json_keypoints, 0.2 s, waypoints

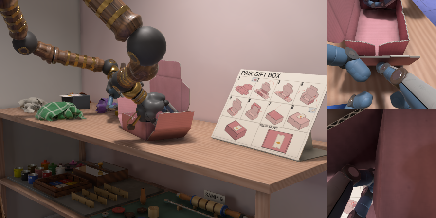R 651 -116 41, 73 -11 -68, 55 68 48, 2, tips 0 -9 176, 10 4 176, 0 13 178, -11 0 177. L 639 215 97, -10 -84 -53, -74 -29 60, 15, tips 0 0 179, 34 0 132, 0 -34 132, -34 0 132. Base. Camera -323 -1514 373, 55 82 -15, 83 -55 0
{"right": {"points": [564.3, -103.4, 122.3, 645.3, -123.9, 35.5, 657.6, -108.9, 46.2], "thumb": [0.0, -9.1, 176.4], "index": [9.9, 3.9, 176.0], "middle": [-0.2, 12.7, 178.5], "ring": [-10.8, 0.1, 176.9]}, "left": {"points": [651.3, 316.2, 159.9, 626.4, 210.0, 107.1, 652.1, 219.9, 86.2], "thumb": [0.0, 0.1, 178.9], "index": [34.4, -0.2, 132.0], "middle": [0.1, -34.1, 132.0], "ring": [-34.3, -0.2, 132.2]}, "base": [0.0, 0.0, 0.000]}

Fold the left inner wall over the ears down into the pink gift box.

{"right": {"points": [563.5, -103.3, 113.7, 645.5, -123.8, 28.0, 656.6, -110.2, 37.6], "thumb": [0.0, 7.6, 164.9], "index": [-14.3, -0.6, 159.1], "middle": [-0.2, -18.1, 157.8], "ring": [16.2, 0.3, 158.3]}, "left": {"points": [648.2, 289.8, 170.4, 623.4, 183.5, 117.7, 649.2, 193.5, 96.8], "thumb": [0.0, 0.4, 179.1], "index": [34.5, -0.2, 132.0], "middle": [0.1, -34.1, 131.9], "ring": [-34.7, -0.1, 132.1]}}
